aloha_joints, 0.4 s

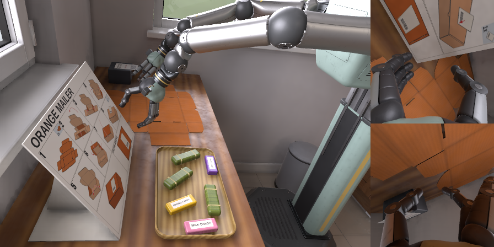R joints 88 25 -118 47 -29 8 47, 843 -252 871, 57 18 -80, 11 95 29, 39, tips 0 -29 145, 23 101 131, 0 28 146, -23 101 131. L joints 92 4 -123 47 -49 -7 -62, 820 126 890, 56 12 -82, 78 -41 47, 80, tips 0 49 145, 23 -48 146, 0 -48 146, -23 -48 146. Torso joints 732. Base. Camera 701 893 1336, -7 -85 -52, -99 1 12
[1.612, 0.075, -2.150, 0.827, -0.849, -0.128, -1.090, 0.63, 0.000, 0.049, 0.145, 0.023, -0.048, 0.146, 0.000, -0.048, 0.146, -0.023, -0.048, 0.146, 1.531, 0.429, -2.067, 0.825, -0.513, 0.145, 0.828, 0.31, 0.000, -0.029, 0.145, 0.023, 0.101, 0.131, 0.000, 0.028, 0.146, -0.023, 0.101, 0.131, 0.732, 0.000, 0.000, 0.000]

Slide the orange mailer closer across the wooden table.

[1.585, 0.070, -2.158, 0.804, -0.827, -0.131, -1.098, 0.64, 0.000, 0.050, 0.145, 0.023, -0.048, 0.146, 0.000, -0.048, 0.146, -0.023, -0.048, 0.146, 1.496, 0.417, -2.066, 0.786, -0.491, 0.153, 0.815, 0.32, 0.000, -0.029, 0.145, 0.023, 0.103, 0.129, 0.000, 0.028, 0.146, -0.023, 0.103, 0.129, 0.732, 0.000, 0.000, 0.000]
